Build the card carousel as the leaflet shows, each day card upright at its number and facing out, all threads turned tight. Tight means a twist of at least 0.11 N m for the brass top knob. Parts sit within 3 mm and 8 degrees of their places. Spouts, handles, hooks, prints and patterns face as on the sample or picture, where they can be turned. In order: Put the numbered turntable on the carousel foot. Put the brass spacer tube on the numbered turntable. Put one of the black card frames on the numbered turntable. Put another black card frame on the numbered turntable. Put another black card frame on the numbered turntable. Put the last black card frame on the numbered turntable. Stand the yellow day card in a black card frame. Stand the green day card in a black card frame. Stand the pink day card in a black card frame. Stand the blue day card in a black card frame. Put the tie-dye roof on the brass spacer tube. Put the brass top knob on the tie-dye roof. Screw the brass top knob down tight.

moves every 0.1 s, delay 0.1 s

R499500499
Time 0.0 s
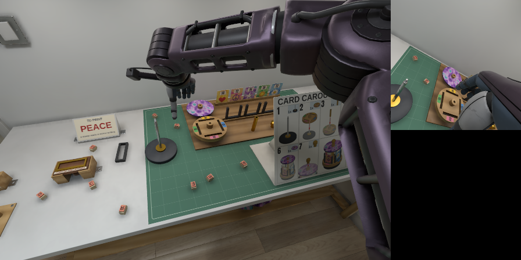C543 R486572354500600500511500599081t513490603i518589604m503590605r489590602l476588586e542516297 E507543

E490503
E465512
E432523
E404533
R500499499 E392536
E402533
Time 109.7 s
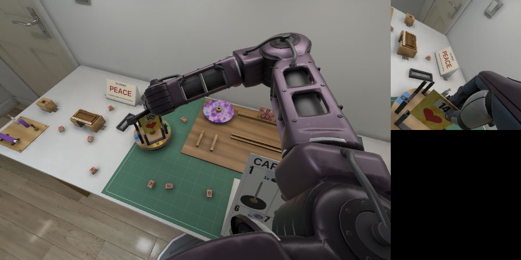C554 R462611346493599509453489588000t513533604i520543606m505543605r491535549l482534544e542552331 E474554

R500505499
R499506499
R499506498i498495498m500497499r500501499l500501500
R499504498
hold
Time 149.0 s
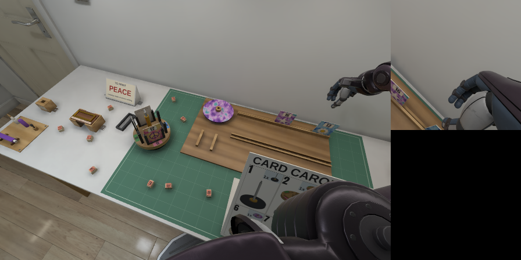C554 R615606356499600499527501596023t512522604i520556605m505557606r492533556l482533550e608554267 E474554

R532541496500505499500
R518545498500503499500e496509513
R507538499
R501526500
R499513500
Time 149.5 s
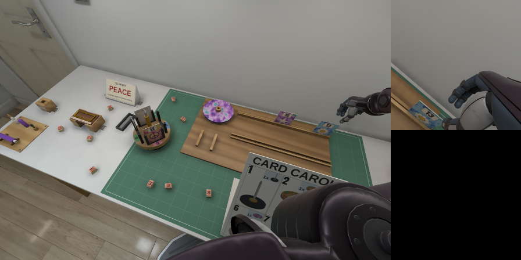C554 R630624354500600500534500594023t512522604i520556605m505557606r492533556l482533550e607557271 E474554

hold
hold
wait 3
R496500500
hold
hold
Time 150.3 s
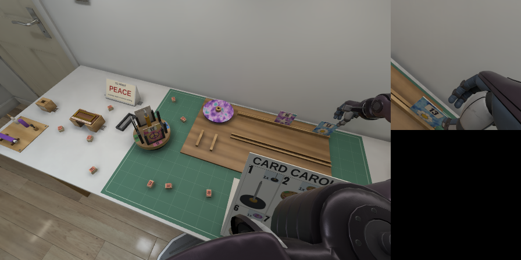C554 R631628354500600500534500594023t512522604i520556605m505557606r492533556l482533550e606557273 E474554

R498499500
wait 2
R498506499t500505500i500495500m500494500
R499514498501501500500
R499518499i500495500m500494500
R499517500t500504500i500495500m500494500
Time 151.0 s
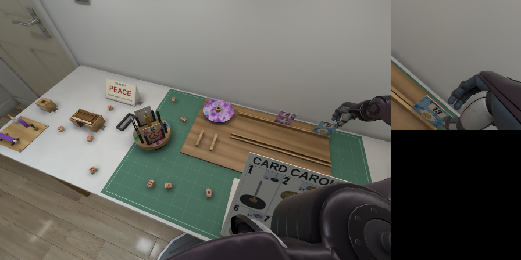C554 R630631354500600500535500594015t512525604i520553605m505553606r492533556l482533550e606558274 E474554

R498511500t500504500i500495500m500494500
Rt500504500i500495500m500494500
Rt500504500i500495500m500494499
Rt500504500i500495500
Rt500504500i500496500m500499500
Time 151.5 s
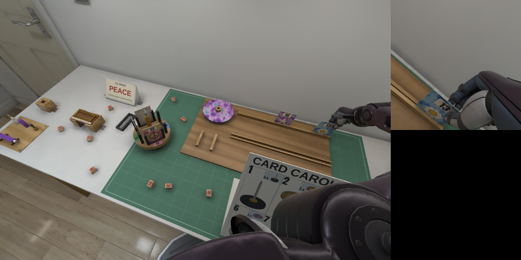C554 R630636354500600501535499594002t512530604i520546606m506545606r492533556l482533550e605558277 E474554

Rt500505500
Rt500503499i499497499m499497499
Rt501507497i499495498m499495497r500501498l501500498
Rm499494497r500500497
hold
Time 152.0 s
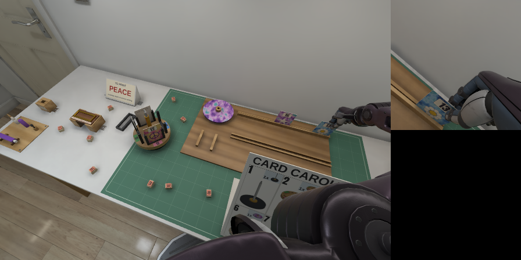C554 R630636354500600501535500594000t512533605i520543606m505544606r492534555l482533550e605558277 E474554

Rm500496498r500500498l501500498
Rr500500498
R498497499r500500498l500500498
R498490499
R498479499i498496498r500500498l500500498
R497465499500499500500
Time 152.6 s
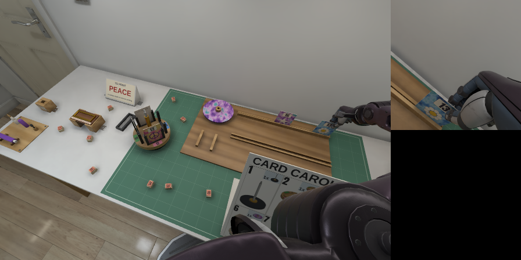C554 R630634354500600501535500594000t513533604i521543606m505543605r492533551l482533546e605558276 E474554

R495455499
R490446499500497500500
R483442499500495500500e504495482
R473444499500491500500e503497485
R464451499501487500500e502499488
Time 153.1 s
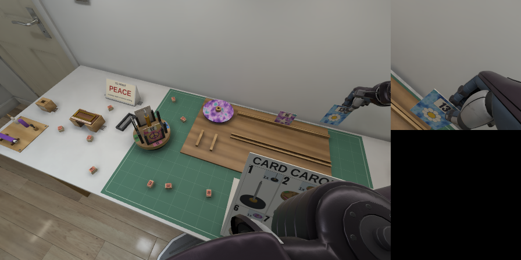C554 R626609354500600501530499595000t512533604i520543605m505543605r492533550l482533545e608555267 E474554

R453461498501484501500
R445470498501481501500
R441480498501479501500
R439485499501478501500
R439489500501478501500e499502507
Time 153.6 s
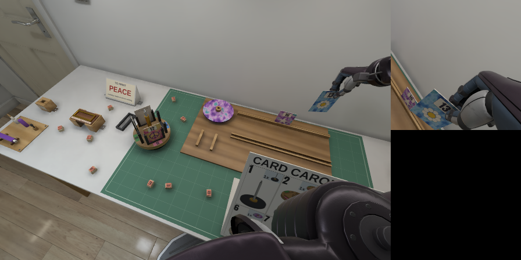C554 R602593353499600503501497600000t512533604i520543605m505543605r492533550l482533545e609553262 E474554

R440491500501478501500e499503509
R440493501501478501500e498503514
R442494500501478501500
R442495501501478502500
R445496501501478502500
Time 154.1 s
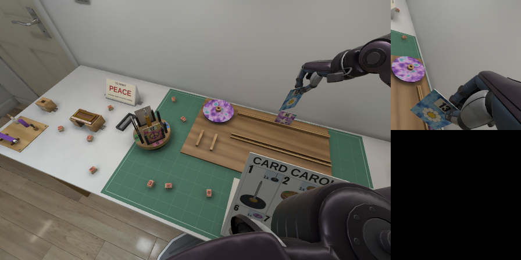C554 R574589353498600504465495594000t512533604i520543605m505543605r492533550l482533545e608554267 E474554

R445497502501478501500
R445498502501478501500
R446500503501479501500
R448501503500479501500
R448502503500479500500t500507498i499497499r500501499l500501499
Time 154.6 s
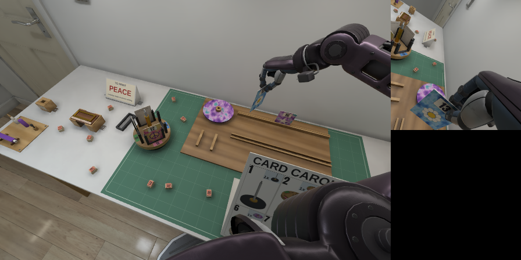C554 R548588354494600504434493575000t512533604i520543605m505543605r492533550l482533545e605552280 E474554

R448503503501478501500
R449504504501478501500
R450504504501478501500
R450505504500479500500r499501499l500501499
R451506505501479500500
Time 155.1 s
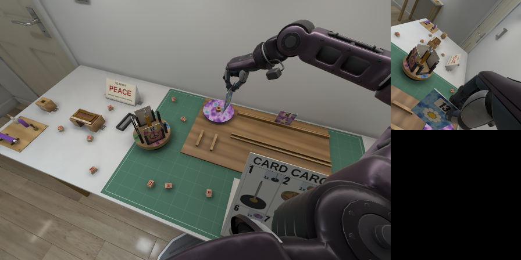C554 R523590356492600502411492545000t512533604i520543605m505543605r492534549l482534544e596551297 E474554

R451508505501479501500
R452509505501479501500
R452509505500479501500
R453509506500478500500e459500532
R453510506500478500500e456499529
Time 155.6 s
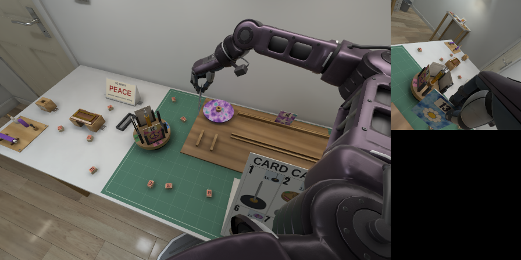C554 R497595359491600499401491507000t512533604i520543605m505543605r491535548l482535543e575552318 E474554

R454511506501478500500
R455513506501479500500
R455513507501479500500
R455513506501479500500
R455512506501479501500
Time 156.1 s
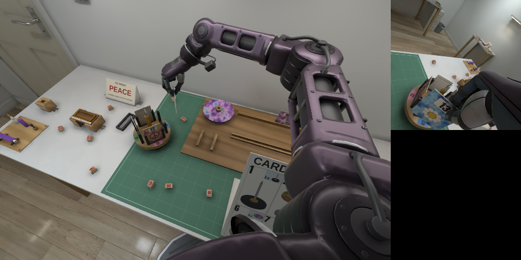C554 R477600362492600497404492474000t512533604i520543605m505543605r491535548l482535543e555554328 E474554

R461511505501482501500
R470510504501486500500
R482512501501492500500
R493515500500496500500
R500511499
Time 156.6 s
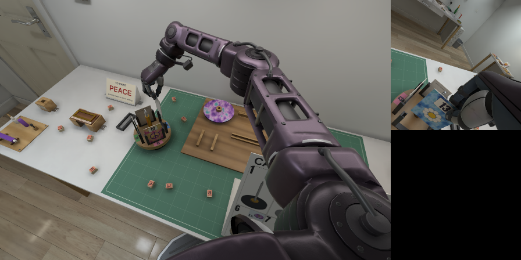C554 R463607364492600495413491451000t512533604i520543605m505543605r491535548l482535543e529559331 E474554

hold
hold
hold
R499500499
hold
R500502498501500499500
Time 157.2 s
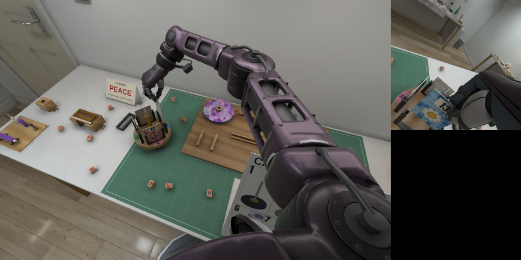C554 R463609364492600495414491451000t512533604i520543605m505543605r491535548l482535543e527561330 E474554

R500503496502499498500
R500504496
R500503498
R500504499
R500505499
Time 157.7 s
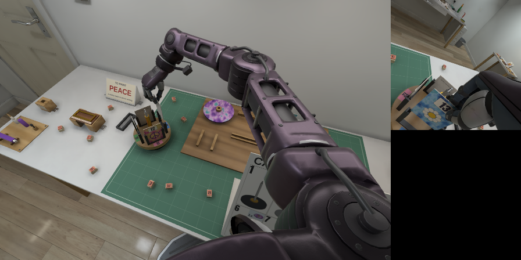C554 R463611364494600497414493450000t512533604i520543605m505543605r491535548l482535543e528561330 E474554

R499506498
R499506498
hold
R500501499
hold
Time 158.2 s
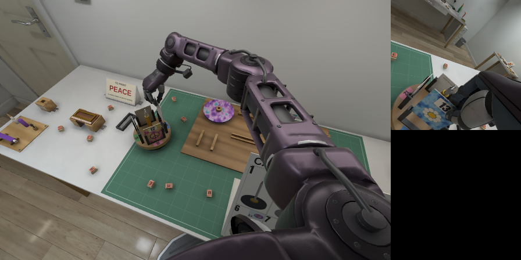C554 R463613364494600497414493450000t512533604i520543605m505543605r491535548l482535543e527563330 E474554

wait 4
R501499498
hold
hold
hold
R499507498e498500500
R499515498
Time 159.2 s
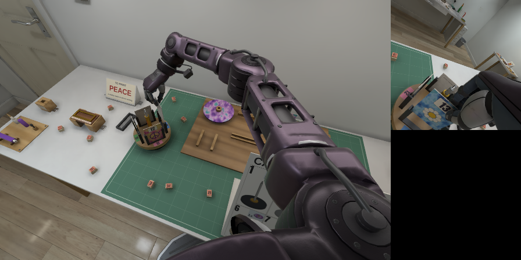C554 R463613364494600497414493450000t512533604i520543605m505543605r491535548l482535543e528563330 E474554

R499523499500500499500t499507498
R499526499
R499524498500501499500
R500518497501504500500
R502510495501509500500
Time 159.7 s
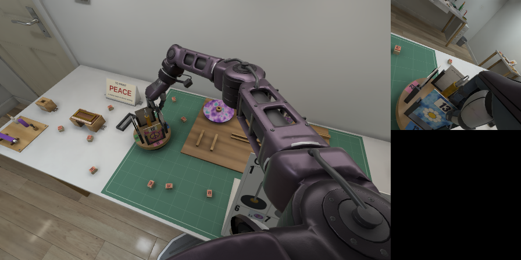C554 R463624363495600496414494450000t512533604i520543605m505543605r491535548l482535543e524568329 E474554

R504503493500515500500
R505500492500518500500
R505499491500519500500
R504500491500519500500e530491499
R503500491500520500500
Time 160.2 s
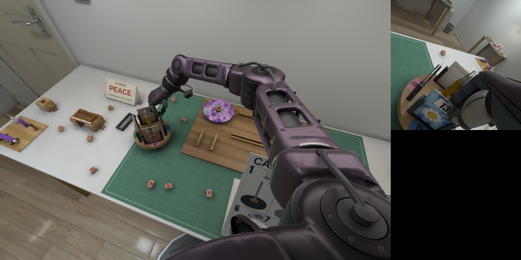C554 R465626361494600498404494472000t511533604i520543605m505543605r491535548l482535543e537568329 E474554

R502500490500520500500
R502499490500520500500
R501499490500519500500
R501500490500519500500
R500500490500519500500e503478502
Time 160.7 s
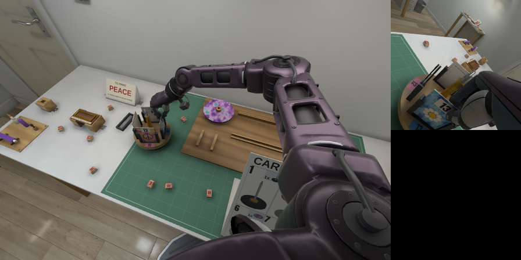C554 R466626357494600500400494505000t511533604i520543605m505543605r491535548l482535543e547562329 E474554

R500500490500519500500t501507497
R499499491500515500500
R499499494499510500500
R499500497500505500500
R499500499500502500500
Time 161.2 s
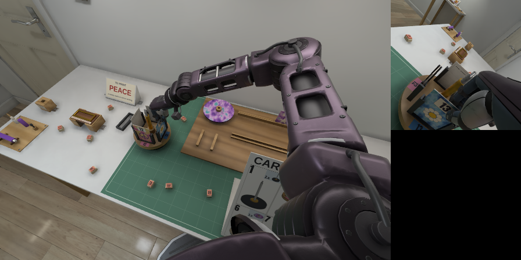C554 R466626354494600502405494531000t512533604i520543605m505543605r491535548l482535543e548554330 E474554

hold
hold
hold
Rt500504499i500498499m500498499
Rt499500500i500500501m500499500
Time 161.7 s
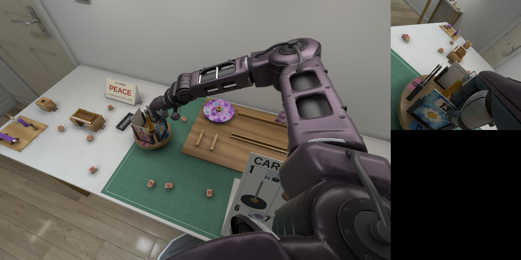C554 R466626354494600502406494532000t512533604i520543605m505543605r491535548l482535543e548554329 E474554

Rt500498500i500502500m500502500
Rt500496500i500504500m500504500
Rt500489500i500513500m500513500r500500502l500500501
Rt501478500i500521500m500522500r500500503l501498502
Rt501482500i500520500m500521500r500499503l500498505
Rm500513500r501498503
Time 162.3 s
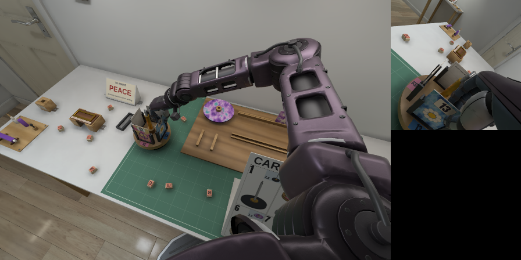C554 R466626354494600502406494532022t512521604i520555606m505556606r491535549l482534544e548554329 E474554

Rr500498503l500500503
hold
Ri500501500r500500502l501500501
Rl501500501
hold
Rr500501501l500500501
R500494498
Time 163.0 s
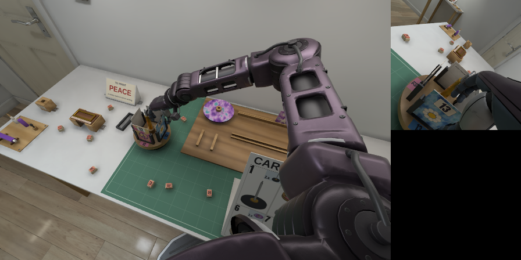C554 R466626354494600502406494532046t512510604i520568606m505568606r492533554l482533550e548554329 E474554

R500486498
R502477500
R507472503500501500500e510482497
R519479510500502500500
R533494518499504499500
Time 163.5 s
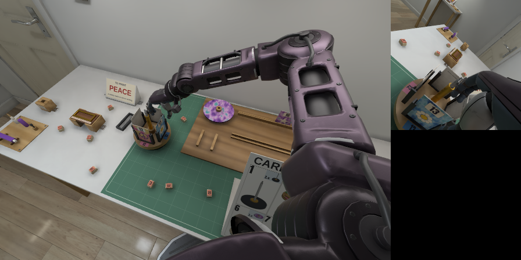C554 R468618355494600502406494533046t512510604i520568606m505568606r492534555l482533550e551551329 E474554

R545508525499505499500
R549513527499505499500
R551514529500505499500
R551515529500506498500
R551515528500506498500e517511492
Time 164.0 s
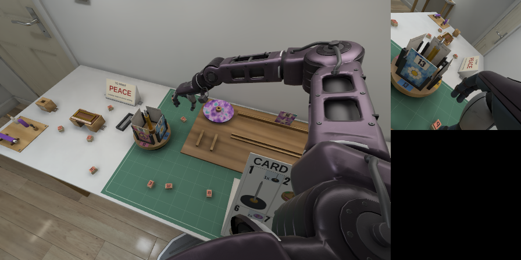C554 R490622368496600501409496541046t512510604i520568606m505568606r492534555l482533550e563553325 E474554

R551515528499506498500
R552515529499505498500
R551514529500505498500
R545518525500505498500
R536525520500504499500
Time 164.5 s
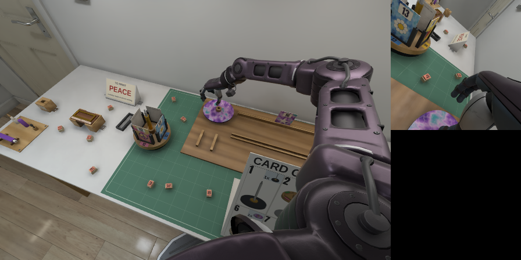C554 R516629382499600500413499549046t512510604i520568606m505568606r492534555l482533550e570560321 E474554

R522528512500502499500
R510526506501501499500
R502518501
hold
R499501498
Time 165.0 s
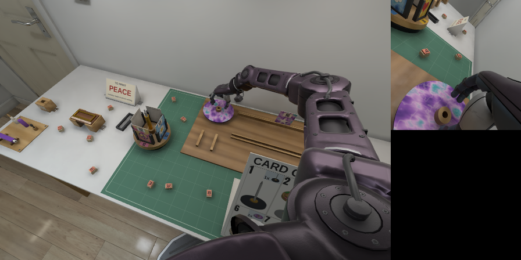C554 R524641387500600500415500552046t512510604i520568606m505568606r492534555l482533550e567568321 E474554

hold
hold
R500505499t500506501i500495500m500495500
R499510500
R499514500t500505500i500495500m500494500
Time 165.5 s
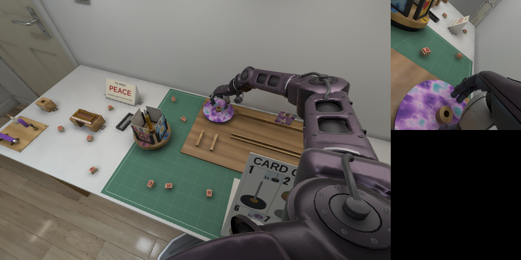C554 R524642387500600500415500552041t513513605i520566606m505566606r492534555l482533550e566569321 E474554

R499513499t500505500i500494500m500494500
R500509499t500505500i500494500m500494500
Ri500494500m500494500
Rt500505500i500494500m500494500
Rt500506500i500494500m500494500
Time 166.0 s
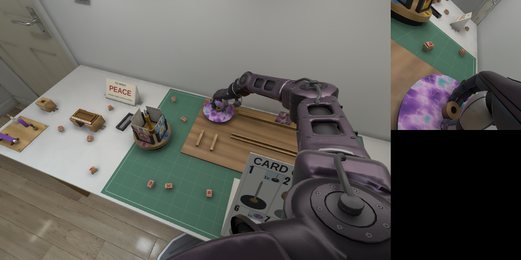C554 R524647387500600500415500552024t513520605i520557606m505556606r492534555l482533550e564573321 E474554

Rt500506500i500494500m500494500
Rt500500499i500493499m500499499
Rt500506498i500497499m500497498
Rt501512496i499496498m500495497r500500498l500500498
Rt501516496m500494498l501500498
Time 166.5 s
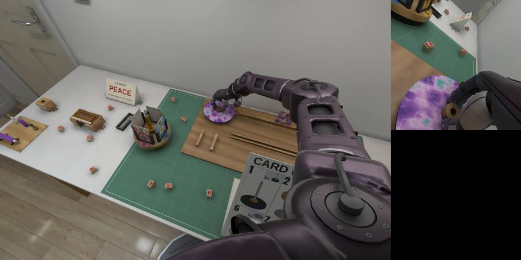C554 R524647387500600500415500552020t512521605i520552606m506554605r492534555l482533550e564573321 E474554

Rt501512498m499495499r500500497
Rt501511498l501500498
R499494498i499495499m499494498r500500498e501493503
R499485499t501511497r500500498l500500498e504487503
R498472499e510481500
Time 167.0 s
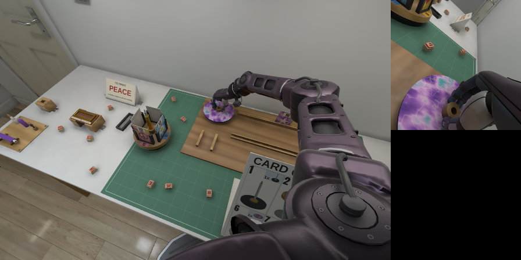C554 R524646387500600500415500552018t513523605i520553605m505554606r492534552l483533547e564572321 E474554

R497460498r500500498l500500498e514476499
R489453494i499494498m500493497r500500498
R476453490501500501500t501512497l500501498
R462456485503500502500t501514496i499493498r500501498
R453463482503499503500m500493497
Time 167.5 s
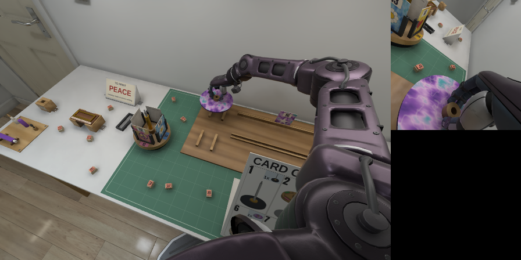C554 R518626385499600501415498552018t513523605i520553605m505554605r492534549l482534544e569560321 E474554

R448468480503499503500l500501499
R447472478r499501499
R447475477501500501500e481476509
R445478475
R444481474
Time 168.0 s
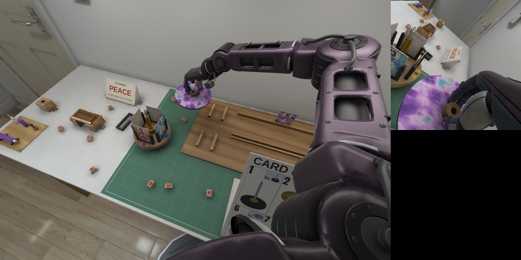C554 R493612375496600505414494551018t513523605i520553605m505554605r491535547l482535543e566549323 E474554

R445484472499500500500
R445487472498500499500
R445489470497499499500e460489510
R447492471497499498500e458489508
R451494473497500498500e458492506
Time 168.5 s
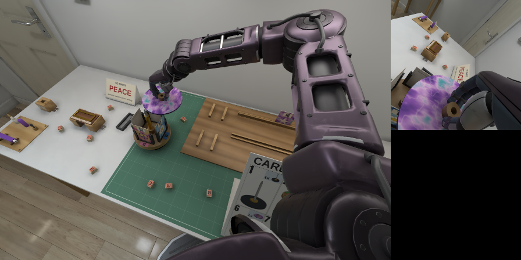C554 R466606362497600502414497550018t513523605i520553605m505554605r491535547l482535543e550542329 E474554

R463500479498500498500e467499504
R479506487e480502502
R492508494499500500500
hold
hold
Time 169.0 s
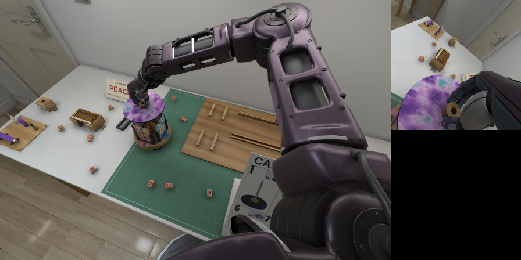C554 R454607355500600499414500550018t513523605i520553605m505554605r491535547l482535543e536541330 E474554

hold
R499502498501499501500
R500505498501498502500
R500506498
R500505499
R499506499
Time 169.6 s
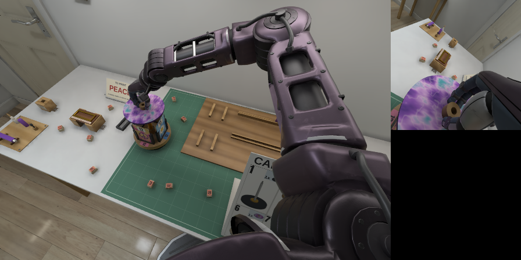C554 R454609355498600500413498549018t513523605i520553605m505554605r491535547l482535543e537542331 E474554

R499508498
R500509498t500514496r500501500
R500509498
hold
hold
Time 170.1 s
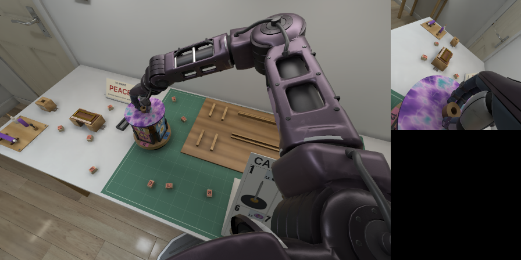C554 R453613355498600500413498549018t512523605i520553605m505554605r491536547l482535543e536545331 E474554

hold
R500504499
R500508500
R500511500
R499509499
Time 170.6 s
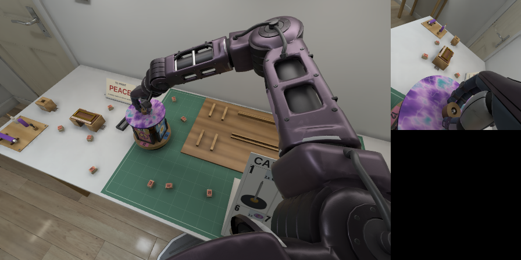C554 R453615355498600500413498549018t512523605i520552605m505554605r491536547l482535543e536546331 E474554

R499505499
hold
hold
Rt500511497i499495498m500495498
Rt500504499i500498499m500498499
